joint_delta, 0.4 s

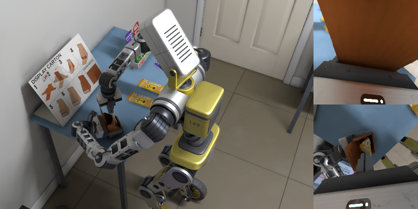R joints 88 3 -94 93 -92 86 -53, 371 67 923, 0 0 -100, -62 -79 0, 2. L joints 37 23 -52 61 -65 96 -106, 355 49 804, -60 -75 -27, -78 62 0, 83. Torso joints 409. Base. Camera -369 1041 2363, 29 -59 -76, -88 -47 2

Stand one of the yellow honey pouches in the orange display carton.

R506501505501506505499498 L500500500500500500500495
